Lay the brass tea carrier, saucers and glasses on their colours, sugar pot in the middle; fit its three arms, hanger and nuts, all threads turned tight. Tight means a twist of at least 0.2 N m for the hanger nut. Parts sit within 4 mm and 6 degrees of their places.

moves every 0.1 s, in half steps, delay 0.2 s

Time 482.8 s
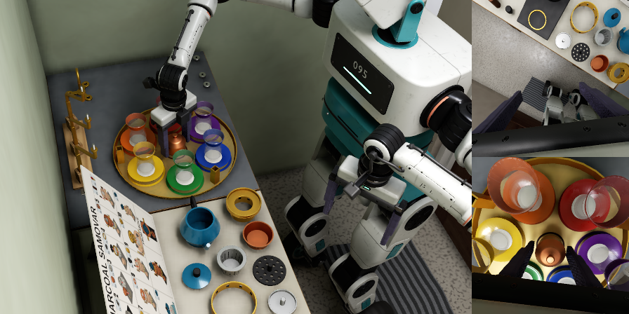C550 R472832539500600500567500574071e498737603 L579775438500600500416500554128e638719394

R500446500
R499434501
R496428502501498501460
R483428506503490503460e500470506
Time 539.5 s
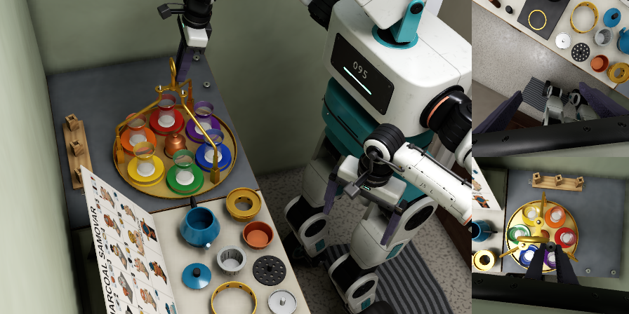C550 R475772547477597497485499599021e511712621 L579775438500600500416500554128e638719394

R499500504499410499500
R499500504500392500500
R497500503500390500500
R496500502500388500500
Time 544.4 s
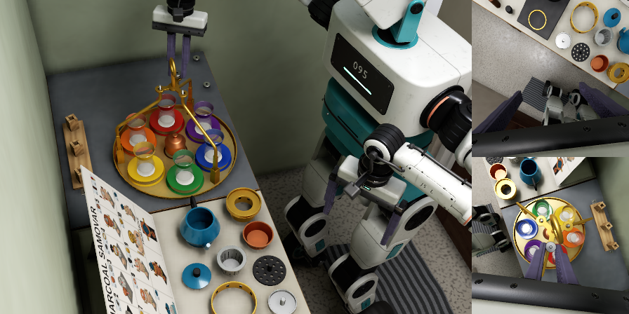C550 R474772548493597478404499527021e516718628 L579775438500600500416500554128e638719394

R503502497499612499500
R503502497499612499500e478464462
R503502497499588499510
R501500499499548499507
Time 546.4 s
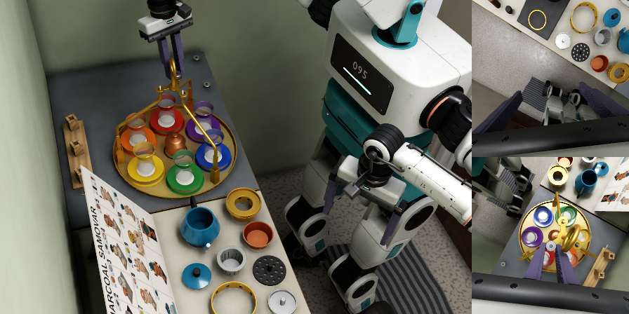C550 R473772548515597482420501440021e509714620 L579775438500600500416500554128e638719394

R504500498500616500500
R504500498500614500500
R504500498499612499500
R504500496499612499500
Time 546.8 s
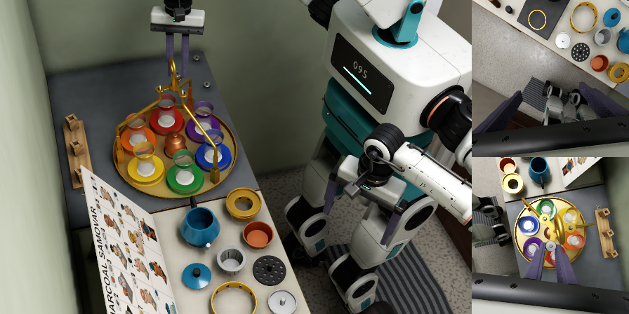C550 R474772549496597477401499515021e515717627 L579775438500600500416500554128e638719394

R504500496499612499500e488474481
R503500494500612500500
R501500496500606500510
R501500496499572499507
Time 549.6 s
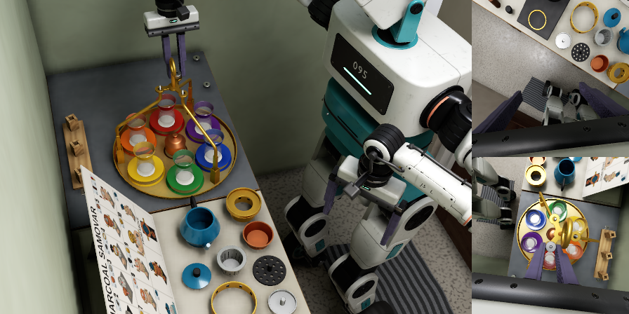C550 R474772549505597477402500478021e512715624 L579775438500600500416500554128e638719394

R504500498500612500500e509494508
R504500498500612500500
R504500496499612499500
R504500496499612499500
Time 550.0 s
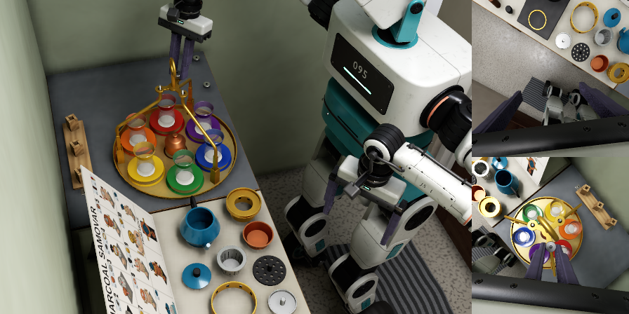C550 R475772548486597481419499559021e516718628 L579775438500600500416500554128e638719394

R501500496500610500510e476460458
R503500497500580500506
R501498499499538499500
R500498503499480499500
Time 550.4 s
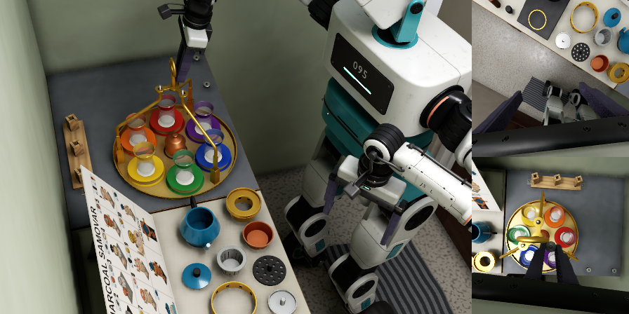C550 R475772547476597498487499599021e512711622 L579775438500600500416500554128e638719394

R499500504499426499500
R499502504500396500500
R496502504500390500500
R496500502500388500500e515514519
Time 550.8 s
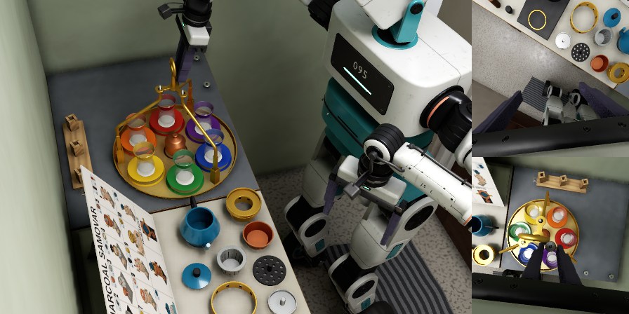C550 R475772548479597491461500592027e513713624 L579775438500600500416500554128e638719394

R494500503500388500500
R496498502500388500500
R496500502501386501500
R493500499500382503500
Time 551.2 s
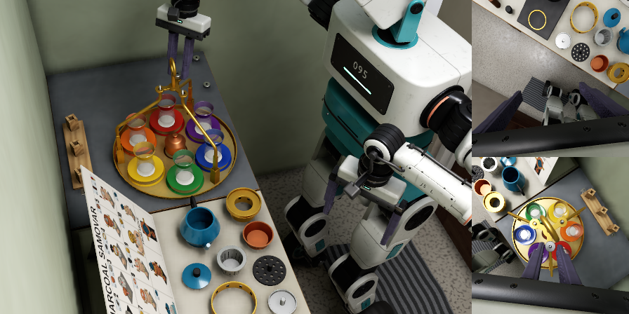C550 R474772549493597478405501532027e516717628 L579775438500600500416500554128e638719394

R496500499500382500500e472476460
R497500497500404500472
R496498499499446501500
R500500500499502501500
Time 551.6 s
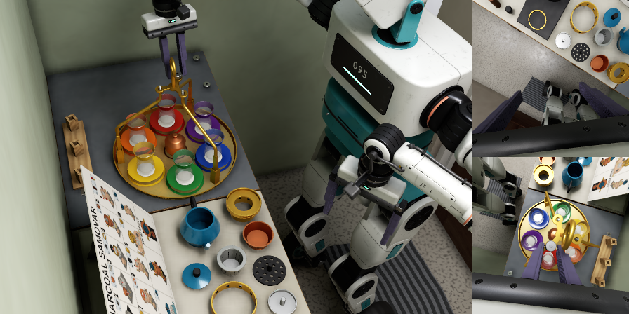C550 R473772548513597480414501449027e511715622 L579775438500600500416500554128e638719394

R503500503500564503500
R506500503501602501500
R506502503500616500500e529518539
R506502500500616500500
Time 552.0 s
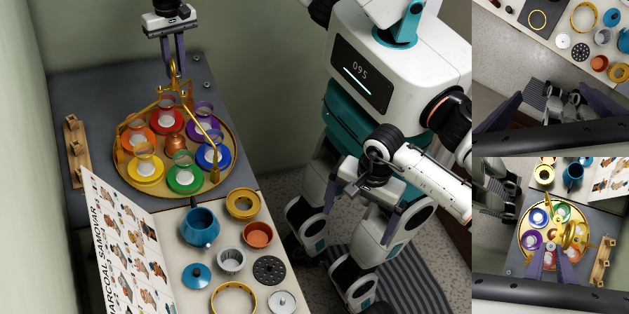C550 R473772549508597478406500465021e511715622 L579775438500600500416500554128e638719394

R504502498500614500500
R504502498499612499500e503494500
R503500497499612499500
R503502497499612499500
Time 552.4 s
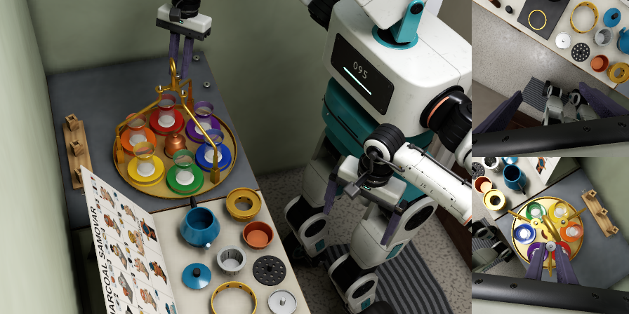C550 R475772548488597480413499549021e516718628 L579775438500600500416500554128e638719394

R504502496499612499500e479466467
R504502496499602499510
R501500499500564500506
R500500500499516499500
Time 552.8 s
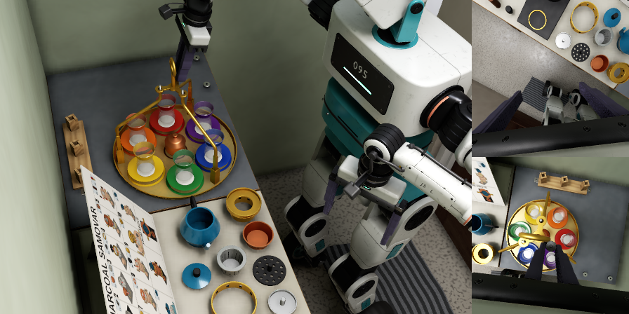C550 R475772547477597495477500597021e513713624 L579775438500600500416500554128e638719394

R497500503499456499500
R499500504499410499500
R499500504500392500500
R496500504500390500500e519522526
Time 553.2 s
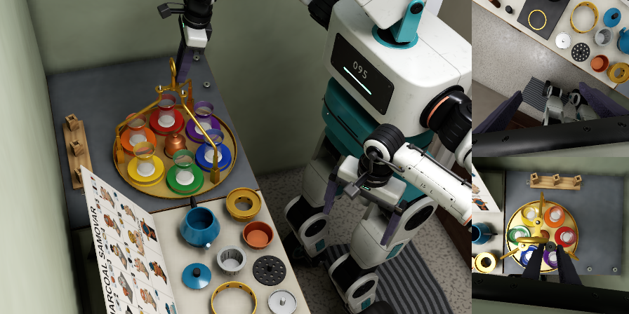C550 R475772548478597493472500596027e512712622 L579775438500600500416500554128e638719394

R496500502500388500500
R496500502500388500500
R496500502501386501500
R494500500501384501500e482486478
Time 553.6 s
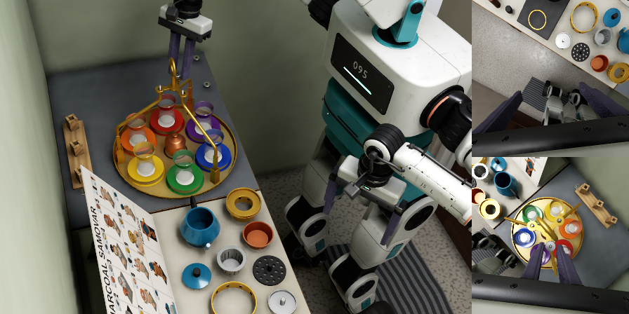C550 R474772548490597479410501544027e516717628 L579775438500600500416500554128e638719394

R494500497500384500500
R494500497499386501472
R497500500499418501500
Re493490487
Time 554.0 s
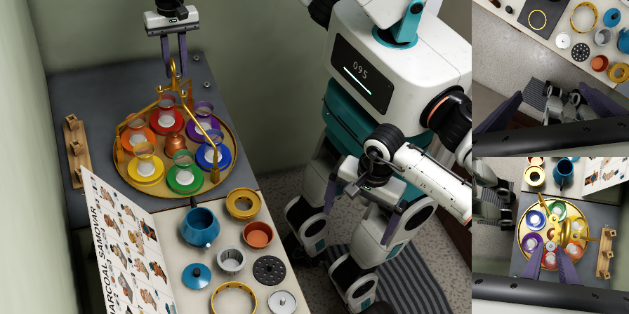C550 R473772548510597479408501460027e512715624 L579775438500600500416500554128e638719394

R501500501501528501500
R504500501501582501500
R504500501500610500500
R504500501500616500500
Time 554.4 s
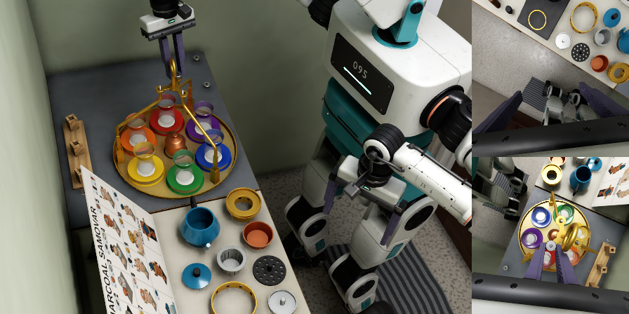C550 R473772548511597480411500454022e510714621 L579775438500600500416500554128e638719394

R504500498500616500500e519504521
R506500497500614500500
R506500497500612500500
R503500497499612499500
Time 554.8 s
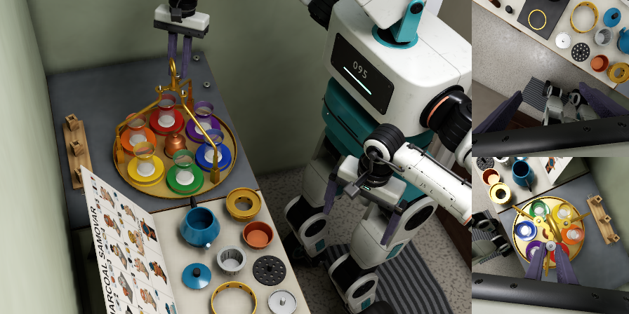C550 R474772549491597479407500537022e516717628 L579775438500600500416500554128e638719394

R501500496499612499500e484470474
R503500494500610500500
R503500497500588500510
R501500499500548500506
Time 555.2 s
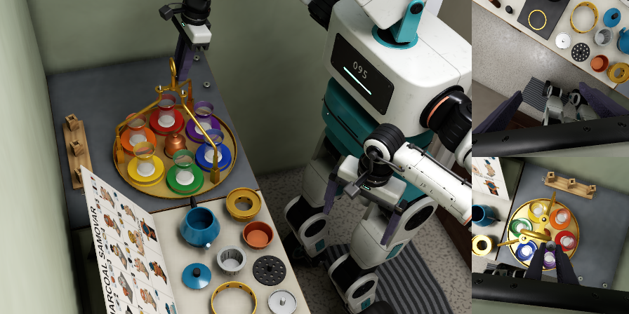C550 R475772548478597492466500594022e514714625 L579775438500600500416500554128e638719394

R500500500499518499500
hold
R500500500500500500500
hold
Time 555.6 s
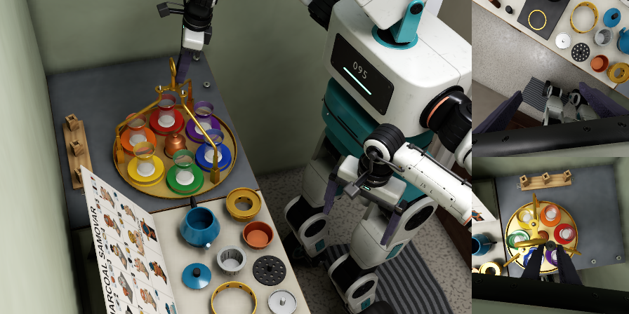C550 R475772547477597499498500600028e511710620 L579775438500600500416500554128e638719394

hold
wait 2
R499500501500454500500
R499500504500406500500e525530543
R497502506500390500500
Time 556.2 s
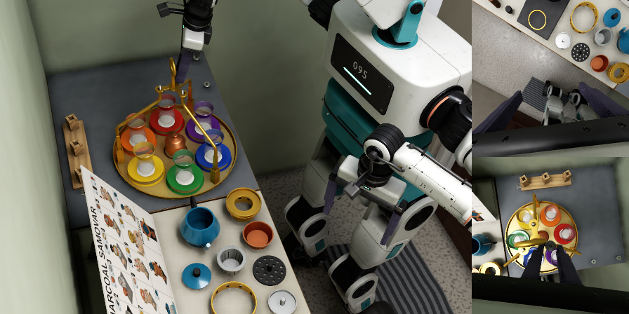C550 R475772547477597500497500600028e511710620 L579775438500600500416500554128e638719394

R496500504500390500500
R496500502500388500500
R496500502500388500500
R496500502500386500500e493492490
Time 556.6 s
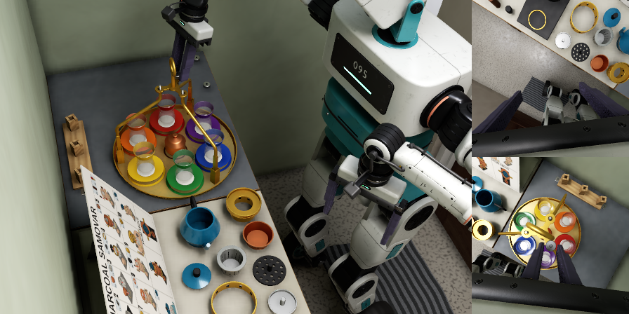C550 R475772548484597484430500571028e515716627 L579775438500600500416500554128e638719394

R494500500500384500500
R493498499500384503500
R496500499500384503472
R497500500500414500500
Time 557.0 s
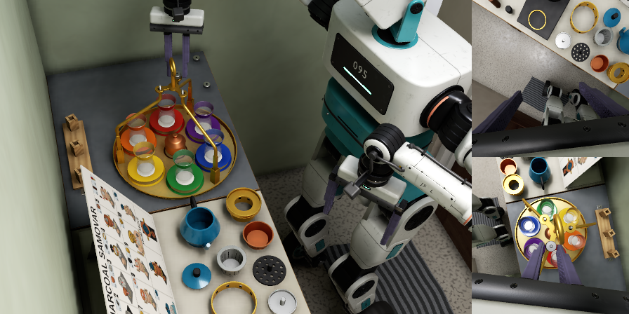C550 R474772549502597477400501493028e514716626 L579775438500600500416500554128e638719394

R500500500500460500500e491486483
R501500501500522503500
R504500501500580503500
R503500503500610500500
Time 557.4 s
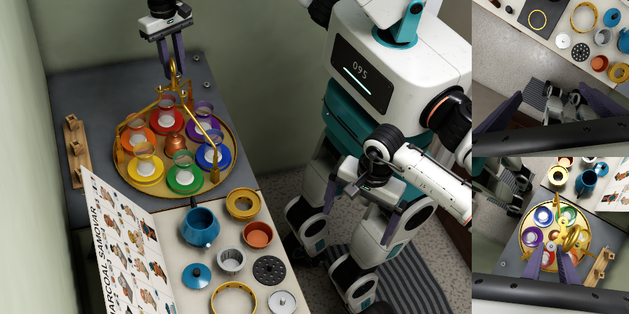C550 R473772548515597482422501438028e509713619 L579775438500600500416500554128e638719394

R504500501500616500500
R506500500500614500500e521508525
R504500498499612499500
R504500498499612499500
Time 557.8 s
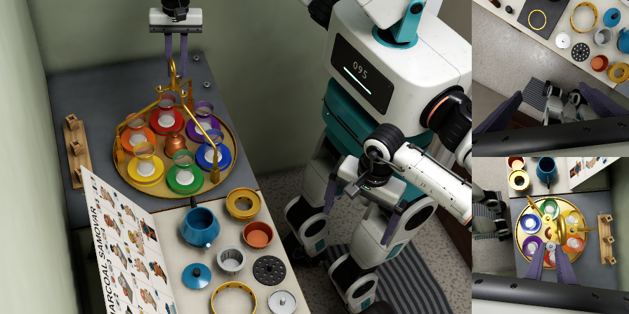C550 R474772549499597477400500504022e515717627 L579775438500600500416500554128e638719394

R504500496500612500500
R504500496500612500500e484468474
R501500496499612499500
R501500499499592499510
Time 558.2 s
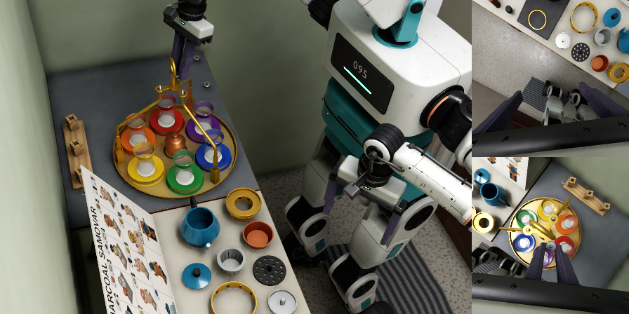C550 R475772548482597485436499577022e515716627 L579775438500600500416500554128e638719394

R501500499500552500506
R500500500500498500500
R500500503499440499500
R499500504499404499500e525532540
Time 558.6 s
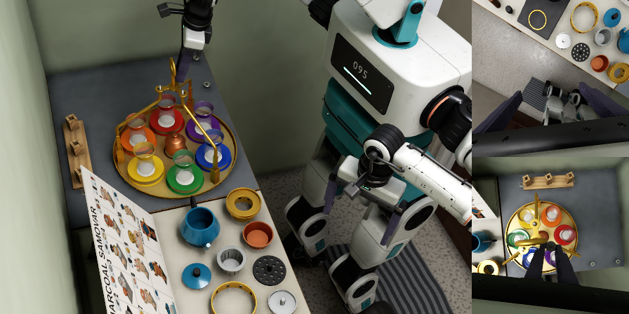C550 R475772547476597499495500600022e511710620 L579775438500600500416500554128e638719394

R497500506500390500500
R497500503500388500500
R496500502500388500500
R496500502501388501500e497500497
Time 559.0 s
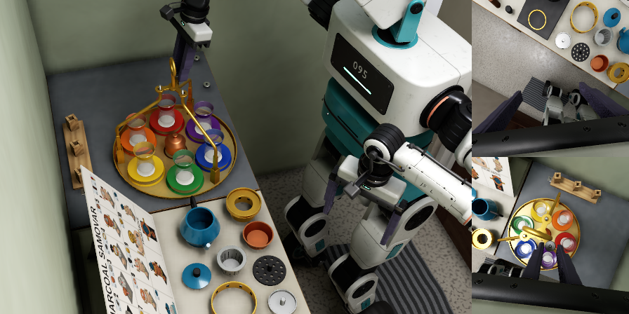C550 R475772548482597485439500579028e515716627 L579775438500600500416500554128e638719394

R496500502501386501500
R494500500500384500500
R496500499500382500500e473480464
R494500497499392501472
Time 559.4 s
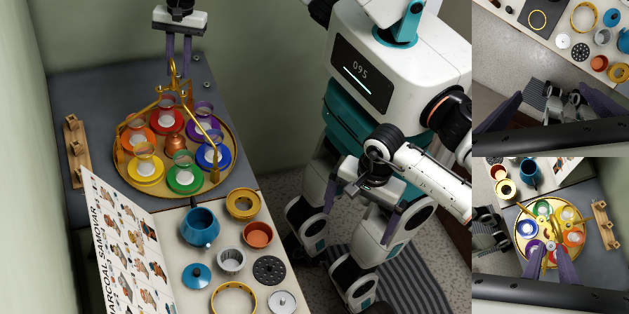C550 R474772549499597477400500507028e515717627 L579775438500600500416500554128e638719394

R496500499500432503500
R500500500500484503500
R503500503500546500500
R503500503500594500500e527510536
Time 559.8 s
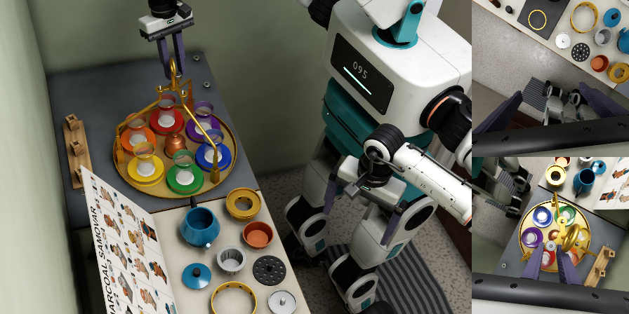C550 R473772548515597482421500439028e509714620 L579775438500600500416500554128e638719394

R504500501500614500500
R506500500500616500500
R506500500500614500500
R504500498500614500500
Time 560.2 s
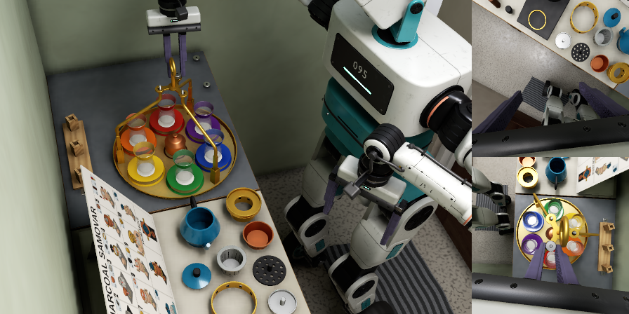C550 R474772549502597477400500491021e514716626 L579775438500600500416500554128e638719394

R504500496499612499500e498486496
R504500496499612499500
R501500496499612499500
R501500496499608499510e478460460
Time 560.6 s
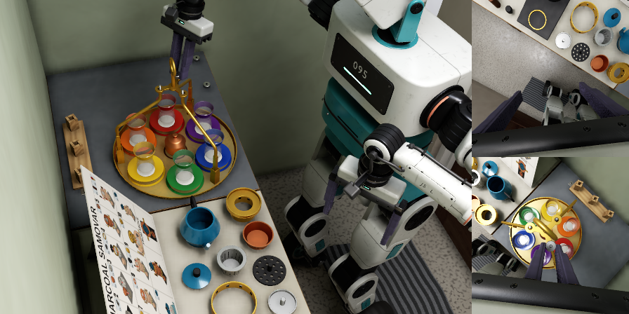C550 R475772548484597483427500569021e516716628 L579775438500600500416500554128e638719394

R503500497500576500506
R501500499500534500500
R500500500499474499500
R500500503499422499500
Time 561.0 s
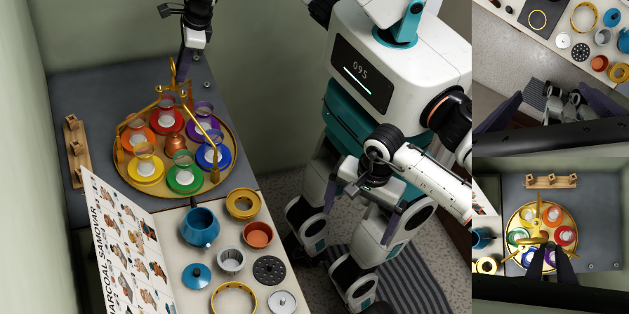C550 R475772547476597499492499600021e512709621 L579775438500600500416500554128e638719394

R499500504499396499500
R496500504500388500500
R496500504500388500500
R496500502500388500500e506506508
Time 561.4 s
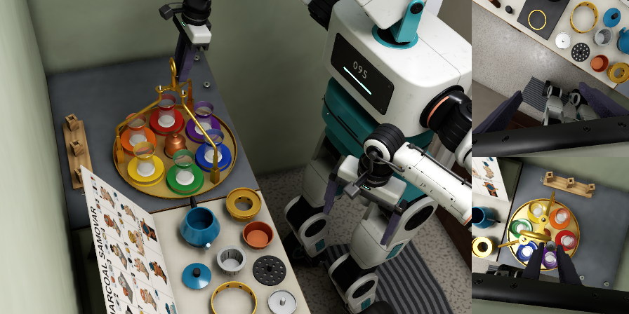C550 R475772548480597488450500586027e514715626 L579775438500600500416500554128e638719394

R496500502501386501500
R494500500501386501500
R496500499500384500500
R496500499500382500500e472476460
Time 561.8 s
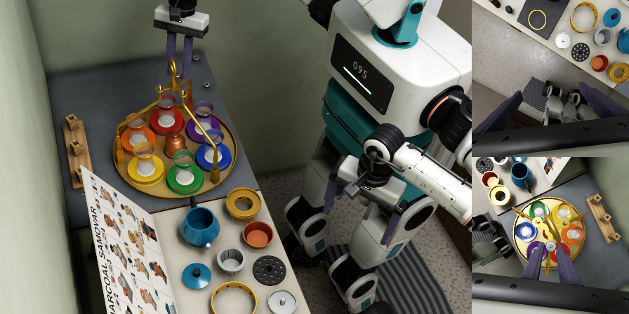C550 R474772549496597477402500519027e515717628 L579775438500600500416500554128e638719394

R496500499499406501472
R499500499499450501500
R500500500
R499500501501496501500
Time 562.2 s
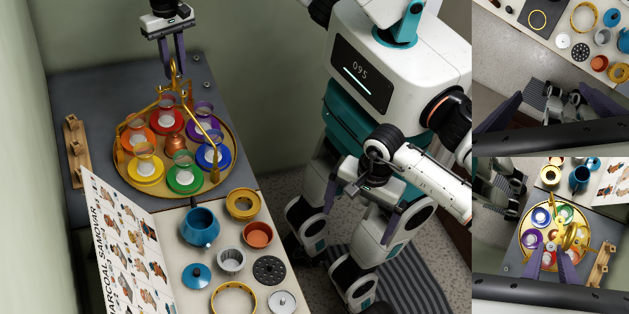C550 R473772548514597481418501442027e510713620 L579775438500600500416500554128e638719394

hold
hold
hold
hold
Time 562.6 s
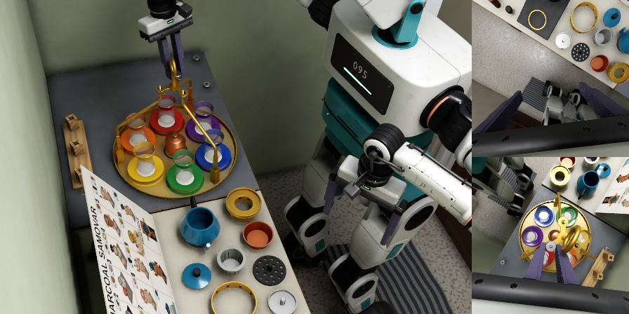C550 R473772548515597482423501436022e509713619 L579775438500600500416500554128e638719394

hold
R503500500499546501500
R504500501499592501500
R506500503500608500500e529514539
R507500501500610497500
R506502500500612497500
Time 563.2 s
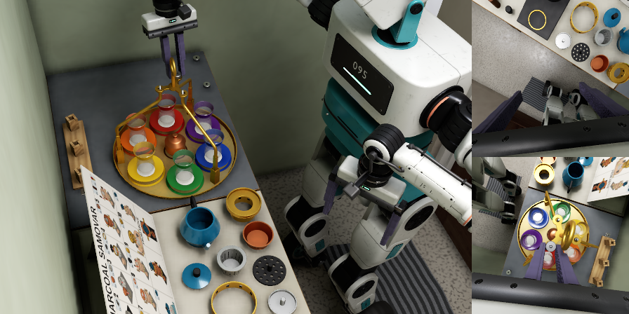C550 R473772549507597478406499465022e512715624 L579775438500600500416500554128e638719394

R504500498499612499500
R506500497499612499500
R506500497500610497500e493476487
R504500496500610497500
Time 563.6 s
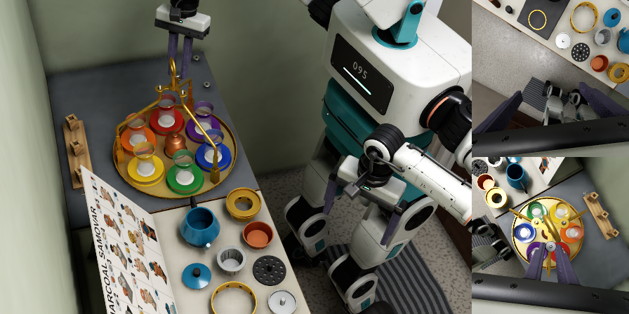C550 R474772549489597479411499545022e516718628 L579775438500600500416500554128e638719394

R504500496499604499500
R503500497499566499500
hold
R500500500499506499500
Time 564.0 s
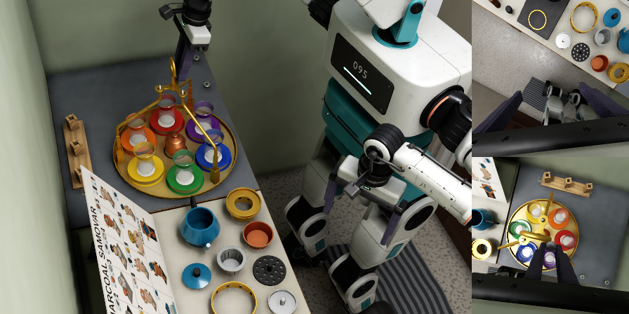C550 R475772548477597495475499597022e512711623 L579775438500600500416500554128e638719394

hold
hold
R500500497500520500500
R500500497500536500500
